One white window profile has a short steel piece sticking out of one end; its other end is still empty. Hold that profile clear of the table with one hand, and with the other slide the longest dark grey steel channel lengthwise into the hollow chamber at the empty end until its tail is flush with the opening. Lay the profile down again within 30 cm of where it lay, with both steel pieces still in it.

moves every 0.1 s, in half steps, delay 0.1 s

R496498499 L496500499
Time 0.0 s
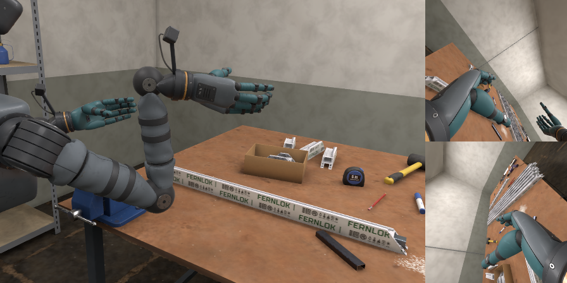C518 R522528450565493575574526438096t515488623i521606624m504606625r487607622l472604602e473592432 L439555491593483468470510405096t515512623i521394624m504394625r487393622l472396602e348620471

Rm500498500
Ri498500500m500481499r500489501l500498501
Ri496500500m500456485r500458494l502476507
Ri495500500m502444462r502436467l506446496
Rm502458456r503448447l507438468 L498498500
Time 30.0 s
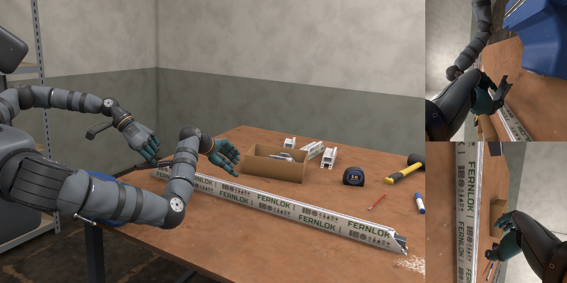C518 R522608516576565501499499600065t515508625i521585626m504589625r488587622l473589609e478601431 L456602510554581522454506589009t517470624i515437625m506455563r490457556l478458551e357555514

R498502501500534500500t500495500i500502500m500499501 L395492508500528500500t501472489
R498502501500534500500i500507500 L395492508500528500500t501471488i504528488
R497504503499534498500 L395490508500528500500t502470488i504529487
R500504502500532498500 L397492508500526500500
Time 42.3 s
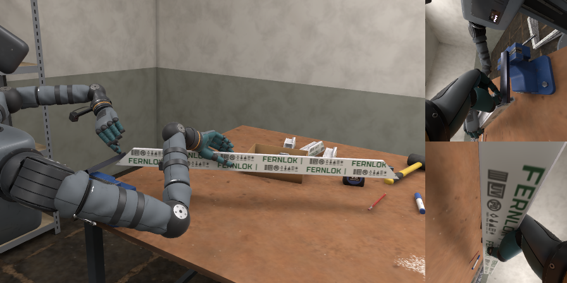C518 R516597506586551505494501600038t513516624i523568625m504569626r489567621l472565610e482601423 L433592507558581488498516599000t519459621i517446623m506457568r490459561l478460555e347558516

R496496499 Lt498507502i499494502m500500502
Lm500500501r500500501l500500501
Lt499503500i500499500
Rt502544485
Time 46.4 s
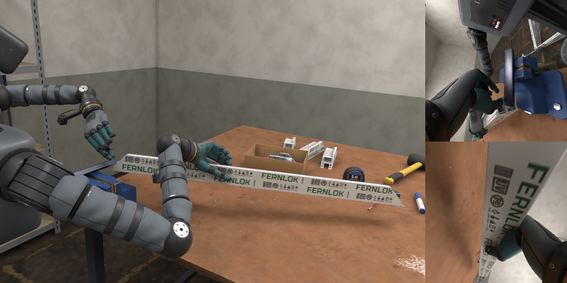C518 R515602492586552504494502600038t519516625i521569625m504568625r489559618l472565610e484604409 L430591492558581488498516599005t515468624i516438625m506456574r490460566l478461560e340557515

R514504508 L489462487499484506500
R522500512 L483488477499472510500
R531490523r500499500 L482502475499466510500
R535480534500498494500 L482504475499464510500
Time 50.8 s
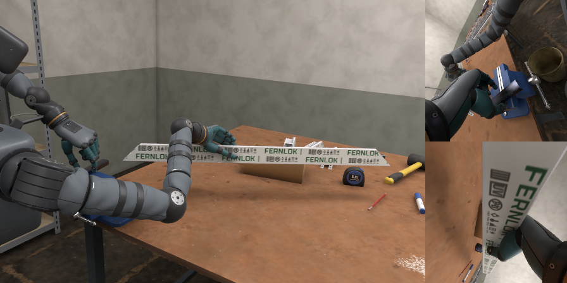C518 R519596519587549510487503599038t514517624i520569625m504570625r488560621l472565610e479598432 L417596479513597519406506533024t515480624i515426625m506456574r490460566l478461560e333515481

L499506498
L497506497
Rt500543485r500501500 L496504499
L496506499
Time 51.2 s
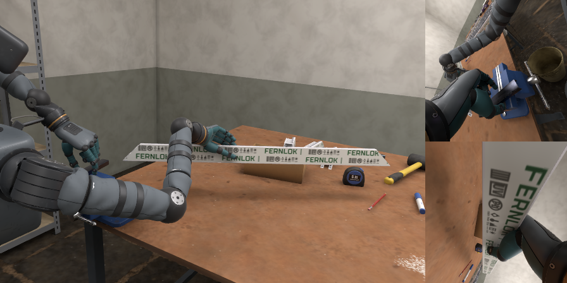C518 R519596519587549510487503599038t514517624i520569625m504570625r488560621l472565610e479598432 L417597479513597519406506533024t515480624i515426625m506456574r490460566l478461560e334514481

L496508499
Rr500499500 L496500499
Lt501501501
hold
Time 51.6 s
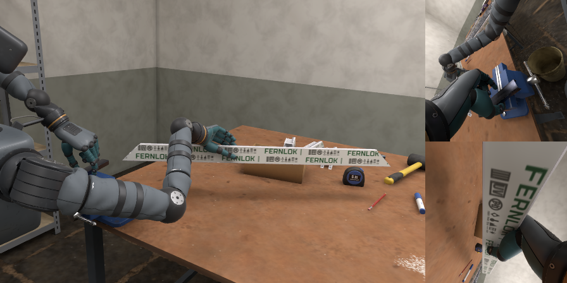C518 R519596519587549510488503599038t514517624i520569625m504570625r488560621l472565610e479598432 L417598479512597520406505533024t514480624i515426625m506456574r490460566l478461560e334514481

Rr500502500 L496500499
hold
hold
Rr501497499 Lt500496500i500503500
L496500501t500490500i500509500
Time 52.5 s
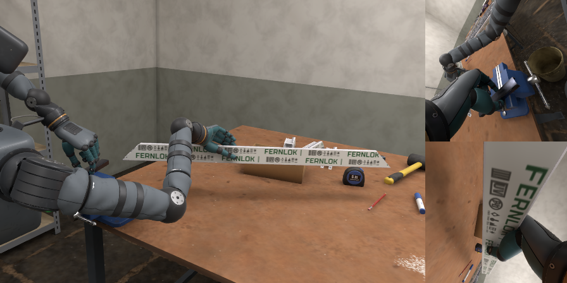C518 R519596520587549510487503599038t515516624i520569625m504570625r488559620l472565610e479598432 L417597479513597519406506533011t515472625i515434626m506457574r490460566l478461560e334515481

Lt506459479i508538480l501500497
Lt505461480i507537481m500500497r500500497
Lt504468486i506531486m500500497r500500497l501500498
Lt502477491i504525490m500500497l501499498
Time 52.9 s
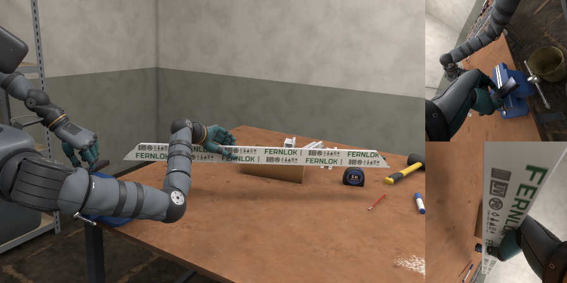C518 R519596519587549510487503599038t515516624i520569625m504570625r488559620l472565610e479598432 L417598479513597519406506533007t515468624i516435625m507456571r490460562l479461557e333514481

Lt502482494i503520493m500500497r500500497l501499498
Lt502482494i503519494m500500497l500500498
Lt502482494i503518494m500500497r500499497l500500498
Lt502483494m500500497l500500498
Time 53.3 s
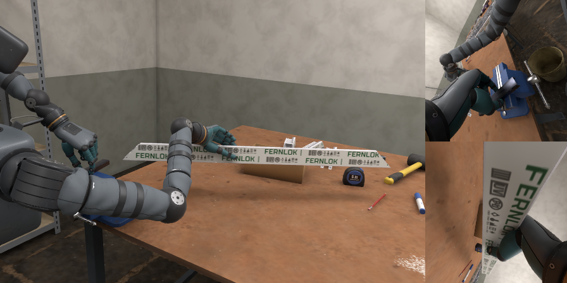C518 R519596519587549510487503599038t515516624i520569625m504570625r488559620l472565610e479598432 L417597479513597519406506533009t515470624i515435625m507456567r490460559l479460554e333514481

Lt502482494m500500497r500499498l500499498
Lt502481494i503519494m500499498r500499498
Li503520493m500499498l500499499
Lr500499499l500499499
L496496499t502480493r500499499
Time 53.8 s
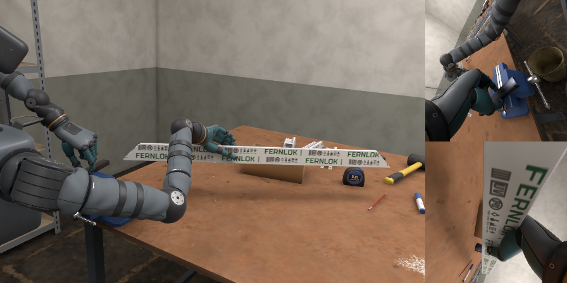C518 R519596519587549510487503599038t515516624i520569625m504570625r488559620l472565610e479598432 L417597479513597519406506533009t515470624i515436625m507455563r490458557l478459552e333514481

L496478499
L496460501500504500500
L488462513499514498500
L483476527497524497500
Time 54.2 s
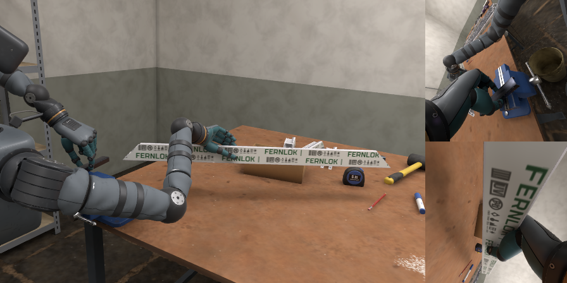C518 R520596519587549510487503599038t515516624i520569625m504570625r488559620l472565610e479598432 L417593479513597519406506534009t515470624i515436625m507455562r490458556l478459551e330516482

L478488536497530497500e463584579
L478496538499532498500e471586571
L476500535499530498500e480574553
L477500533499530498500
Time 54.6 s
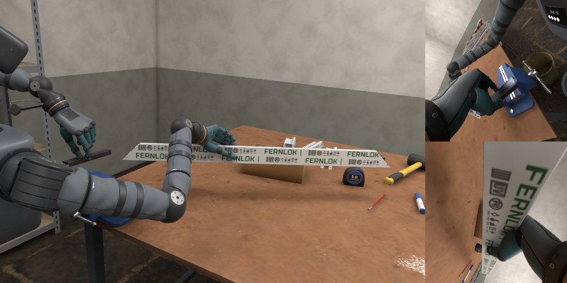C518 R519596520587549510487503599038t515516624i520569625m504570625r488559620l472565610e479598432 L413590486519597514416509553009t515470624i515436625m507455562r490458556l478459551e320532497

L479498534499532498500
L479498534499532498500
L479500534499532498500
L479500534499530498500
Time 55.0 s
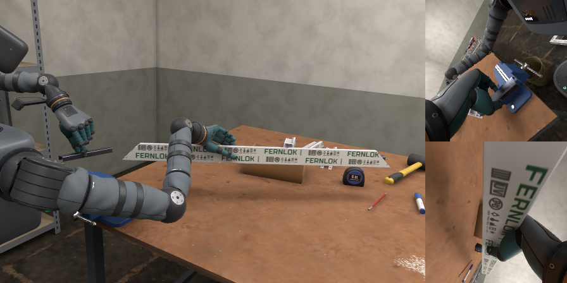C518 R519596520587549510487503599038t515516624i520569625m504570625r488559620l472565610e479598432 L409590494523597507431511571009t515470624i515436625m507455562r490458556l478459551e318544503

L479498534499530498500
L479498534499532498500
Rm500483493r500499500 L479498534499532498500
L481498534499532498500t503476491i504524491
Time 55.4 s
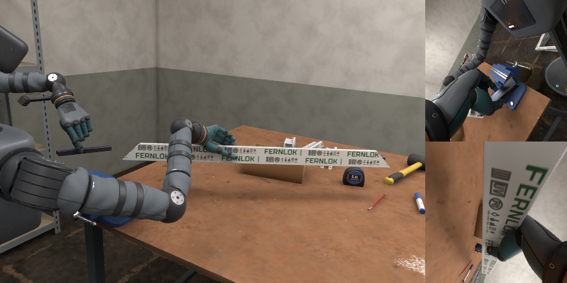C518 R519596520587549510487503599038t515516624i520569625m504570625r488559620l472565610e479598432 L404590502526596500450514585009t515470624i515436625m507455562r490458556l478459551e320548507

L483500535499530498500t502480493i503520493r499499500
Rr499500500 L488502532498530500500t503478492i504522492
L504504526500530500500t503479493i504521493
L522506518500528500500t503476491i504524491
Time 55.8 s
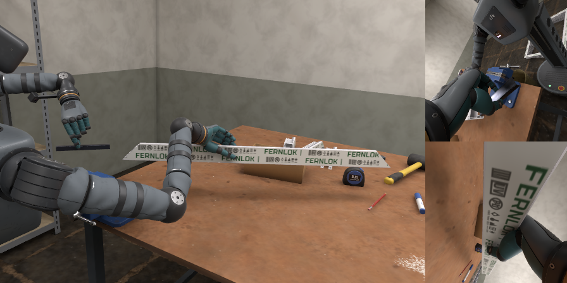C518 R519596520587549510487503599038t515516624i520569625m503570625r488559620l472565610e479598432 L401590509527596492472516595009t515470624i515436625m507455562r490457556l478458551e326550510

Rt498543485i500474490r500501501 L528508511500524500500t503477492i504523491
L527508509502520500500t502480493i503520493
L521506505502516500500i503519493
Rr500503501 L515502504500510500500
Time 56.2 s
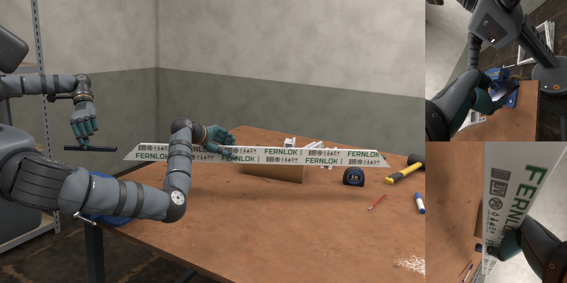C518 R519596520587549510487503599038t515516624i519569625m503570625r487559621l472565610e479598432 L407591513525596486490517598009t515470624i517436625m507455562r489457556l478458551e339551513

L506502501500504500500
L500500498
hold
hold
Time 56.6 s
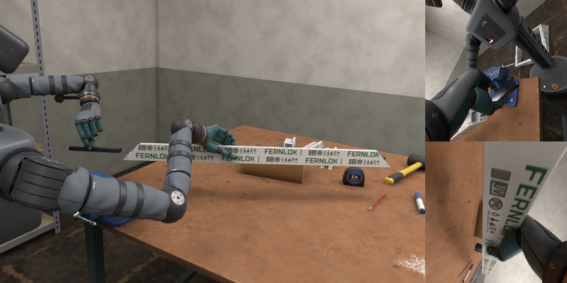C518 R519596520587549510487503599038t515517624i519569625m503570625r487560621l472565610e479598432 L409592514524596485495517598009t515470624i515436625m507455562r489457556l478458551e344551514

hold
L502500500500502498500
L508500502501504496500
L514500502500504494500
L518500501500504494500
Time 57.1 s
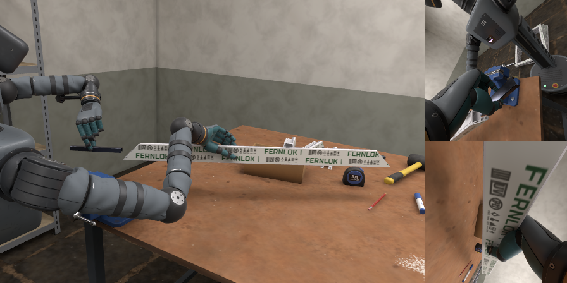C518 R519596520587549510487503599038t515517624i519569625m503570625r487560621l472565610e479598432 L410592514525596485497516599009t515470624i515436625m507455562r489457556l478458551e345551514

L520498501
L519498499
L515498498
L509500496
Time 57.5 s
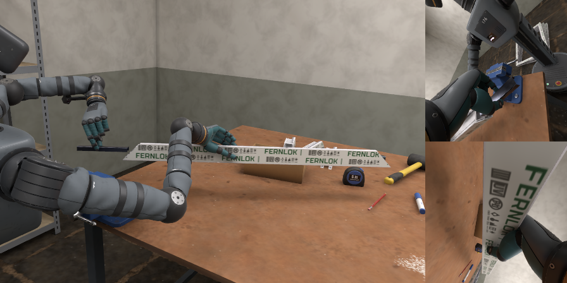C518 R519596520587549510487503599038t515517624i519569625m503570625r487560621l472565610e479598432 L415592515527595484499517599009t515470624i515436625m507455562r489457556l478458551e350552514

L503500497
hold
hold
hold
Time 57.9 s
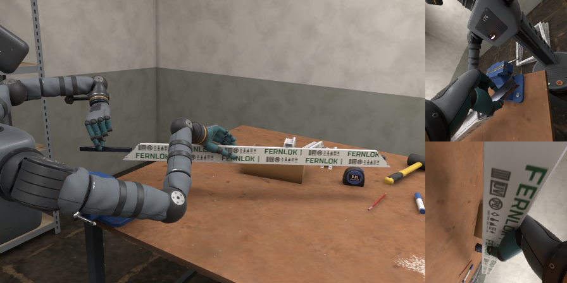C518 R519596520587549510487503599038t515517624i519569625m503570625r487560621l472565610e479598432 L417592515527595484499517599009t515470624i515436625m507455562r489457556l478458551e351552514

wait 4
L497500497
L499504498
L502504499
L505504497
L507502498
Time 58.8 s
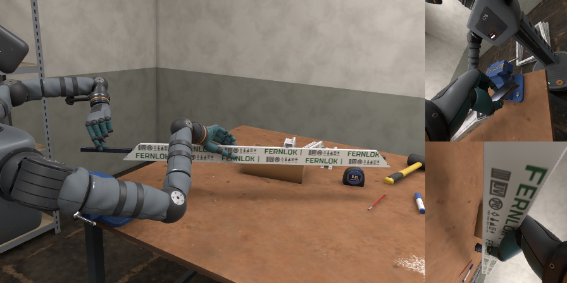C518 R519596520587549510487503599038t515517624i519569625m503570625r487560621l472565610e479598432 L418593515527595484499517599009t515470624i515436625m507455562r489457556l478458551e352552514

L509500498
L509500498
L511500497
L517498498
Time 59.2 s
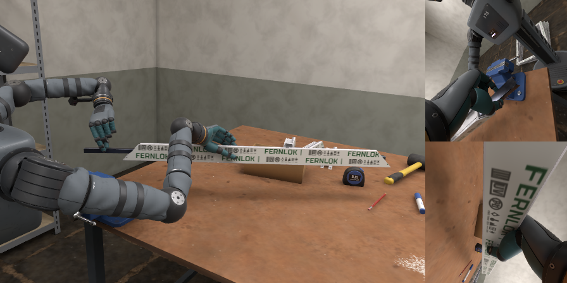C518 R519596520587549510487503599038t515517624i519569625m503570625r487560621l472565610e479598432 L420593515527595484499517599009t515470624i515436625m507455562r489457556l478458551e354553514

L521498497
L525500498
L527500499
L530498497
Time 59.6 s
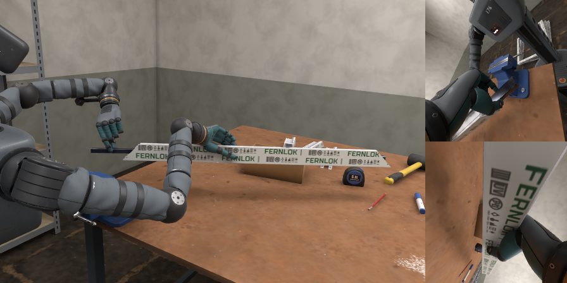C518 R519596520587549510487503599038t515517624i519569625m503570625r487560621l472565610e479598432 L426593515527595484499517599009t515470624i515436625m507455562r489457556l478458551e361554513

L530498497
L527498499
L523498500
L517500498
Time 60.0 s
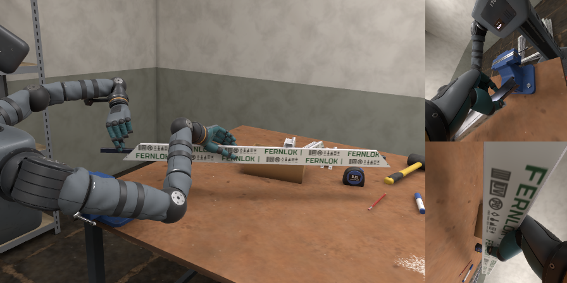C518 R519596519587549510487503599038t515517624i519569625m503570625r487560621l472565610e479598432 L433593516527595484499517599009t515470624i515436625m507455562r489457556l478458551e370555511

L511500497
L505500495
hold
hold
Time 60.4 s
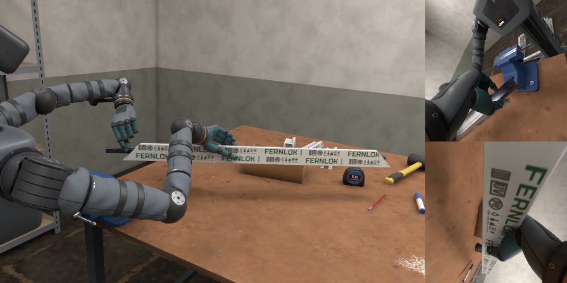C518 R520596519587549510488503599038t515517624i519569625m503570625r487560621l472565610e479598432 L437593516527595484499517599009t515470624i515436625m507455562r489457556l478458551e376556508

hold
hold
L493498496
L491500494
L491500494
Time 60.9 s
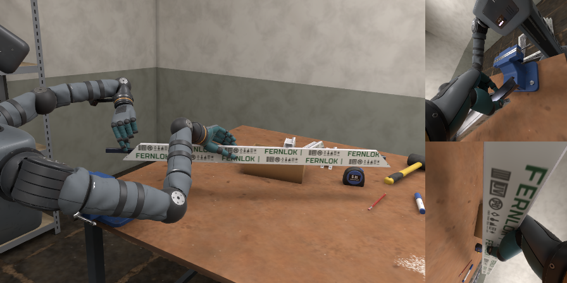C518 R519596519587549510487503599038t515517624i519569625m503570625r487560621l472565610e479598432 L436593516527595484499517599009t515470624i515436625m507455562r489457556l478458551e376556508

hold
hold
hold
Lt501490497i502510497
Lt499500500i500501500
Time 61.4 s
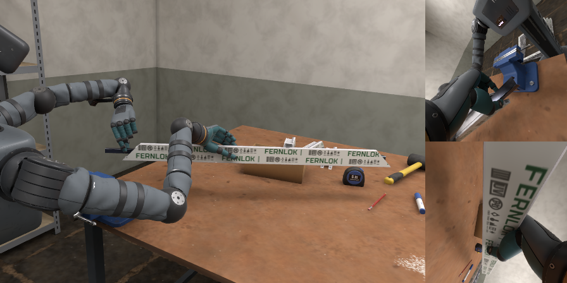C518 R519596519587549510487503599038t515517624i519569625m503570625r487560621l472565610e479598432 L436593516527595484499517599009t515470624i515436625m507455562r489457556l478458551e375556509

Rt497543485i501474490m501482492r500502500 Lt500501500i500499500
Lt500501500i500498500
Lt500501500i500498500
Ri499476491r501496499 Lt500502500i500498500
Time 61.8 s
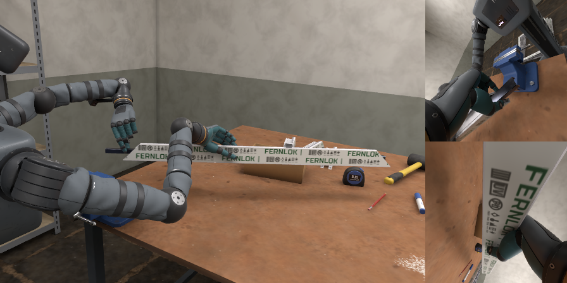C518 R520596519587549510488503599038t514516624i522569625m504570625r487561621l472565610e479598432 L436593516527595484499517599013t515472624i515434625m507455562r489457556l478458551e375556509

Lt500506500i500494500m500501504r500502503l500500502
Lm500501506r501503504l500501503
Rr500502501 Lm500499507r500502507l501503504
Rt499543485r499504501 Li500499500m500500506r500501505l501502505
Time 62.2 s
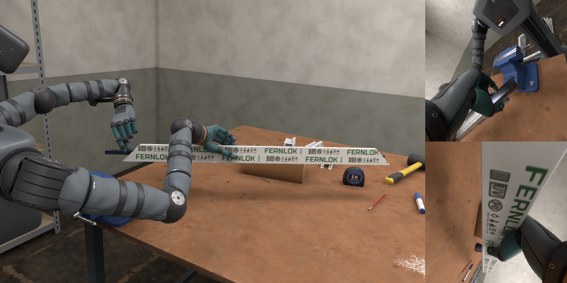C518 R520596519587548509488503599038t514516624i523568625m504570625r488558620l472565610e479598432 L436593516527595484499517599019t515477624i515428625m507456566r490459558l478459553e375556509

Lm499500506l500500503
Rr500501500 Lr500500502l500500503
Rr501497499 L485500496499500496500r500500502
L470500496501500490500m500500501r500500502l501501502
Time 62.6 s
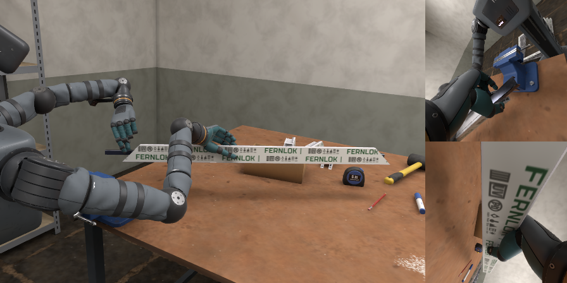C518 R519596519587548510487503599038t514516624i523568625m504570625r487562621l472565610e479598432 L436593516527595484499517599021t515478624i515427625m506456573r490460563l478460557e375556509

L452500494501498482500r500500502e417490526
L440500493500498475500
Rt500543485r500501500 L435500496501498473500
L435500496501498473500
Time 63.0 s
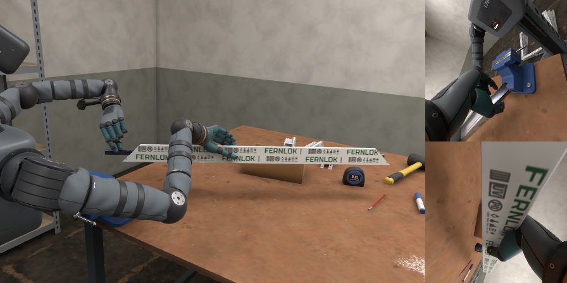C518 R519596520587548510487503599038t514516624i523568625m504570625r488559620l472565610e479598432 L428593515539591485500516599021t515478624i515427625m506456574r490460566l479461559e357554514

L442502500500498475500
Rt501543485r500498500 L452504508501498480500
L466506518501500488500
L483508527499500496500
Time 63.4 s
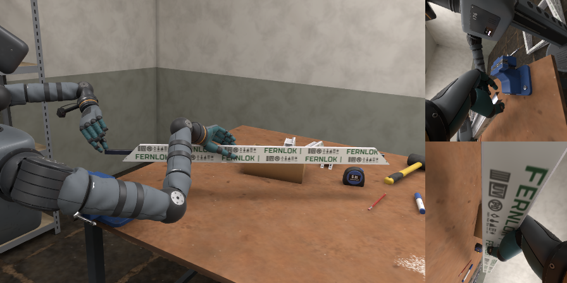C518 R519596519587548510487503599038t514516624i523568625m504570625r488560620l472565610e479598432 L417593516556582487501515599021t515478624i515427625m506456574r490460566l479461559e337557515

Rr500503501 L492508523
Rr499505501 L498502510
hold
Rt501543485r500499500
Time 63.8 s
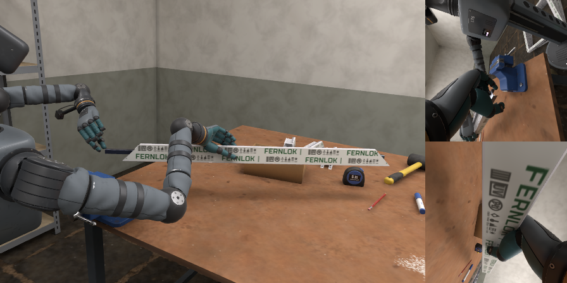C518 R519596520587548510488503599038t515516624i523569625m504570625r488561621l472565610e479598432 L415595521557581486501516599021t515478624i515427625m506456574r490460566l479461559e337559515

Rr501495498
hold
Ri497475491r500499500
hold
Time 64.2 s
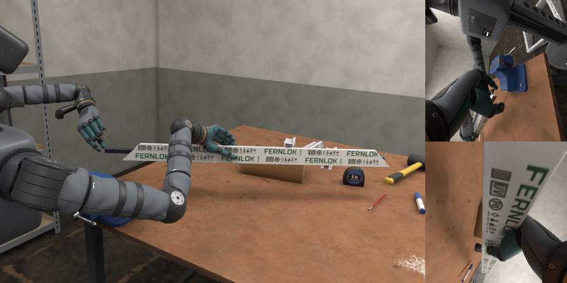C518 R519596520587548510487503599038t515516624i523569625m504570625r488558620l472565610e479598432 L415594521557581487501515599021t515478624i515427625m506456574r490460566l479461559e337559515

hold
Rr500503501 L500500498
hold
L500498500
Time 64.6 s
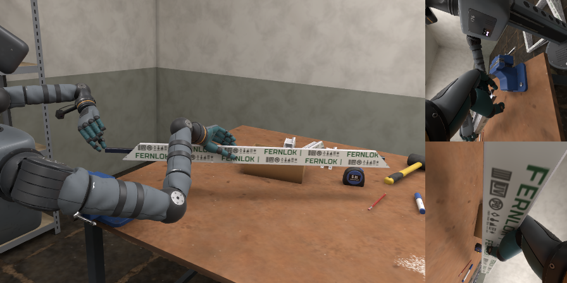C518 R519596520587548510488503599038t516516624i523569625m504570625r488560621l472565610e479598432 L415595521557581487501515599021t515478624i515427625m506456574r490460566l479461559e337559515

Rm501482492r500499499 L498498500
hold
hold
Rr500497499 L507496496
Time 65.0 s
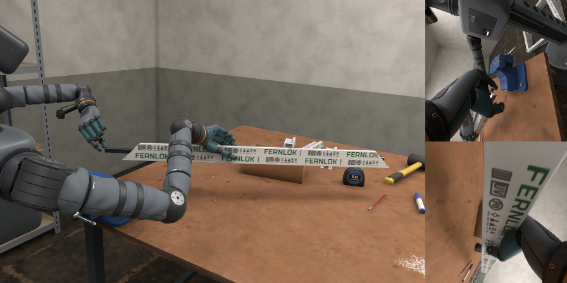C518 R519596520587548510488503599038t516516624i523569625m506570625r488560620l472565610e479598432 L415594521557581487501515599021t515478624i515427625m506456574r490460566l479461559e338559515

L519492497
L533492498
Rr500501501 L542496498
L546500497
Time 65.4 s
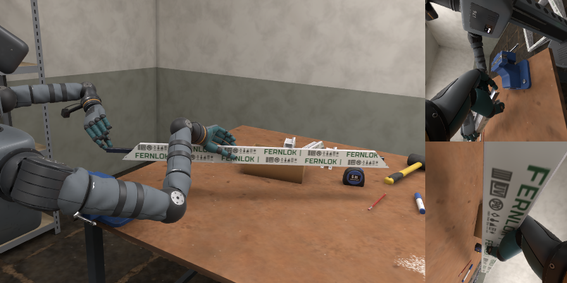C518 R519596520587548510488503599038t516516624i523569626m506570625r488558620l472565610e479598432 L421593521557581486501516599021t515478624i515427625m506456574r490460566l479461559e342558515

Rt500543485r500503501 L546500499
Rr500503501 L546498499
L544498499
Rt500543485r500499500 L537500499
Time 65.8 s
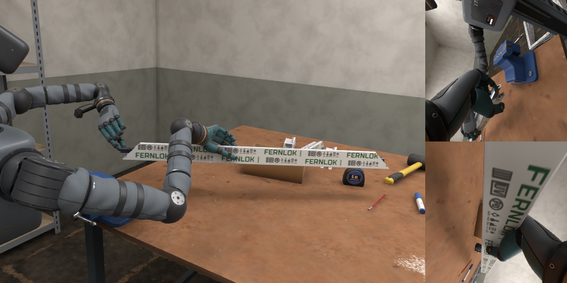C518 R519596520587548510488503599038t516516624i523569626m506570625r488561621l472565610e479598432 L432593521557581486502516599021t515478624i515427625m506456574r490460566l479461559e354559515

L532500498
L525500498
Rt500543485r500501500 L517500498
L509500496
